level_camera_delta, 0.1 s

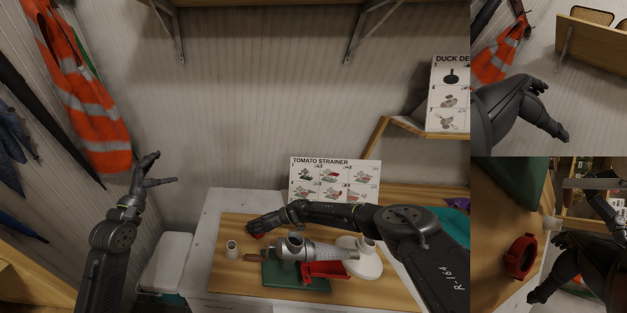R 100 613 413, -51 65 57, -75 0 -66, 81, tips 13 -16 100, 17 95 100, 3 97 101, -10 97 98, -24 93 82. L -211 284 381, 69 0 73, 61 55 -57, 81, tips 13 10 103, 18 -89 104, 3 -90 105, -11 -90 102, -24 -88 86. Base. Camera 684, 0 55 84, 100 0 0

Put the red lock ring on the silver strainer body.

R500527500500500500500t500502501i500500501m500499500r500499501l500499501 L500500500t500500500 B500500500
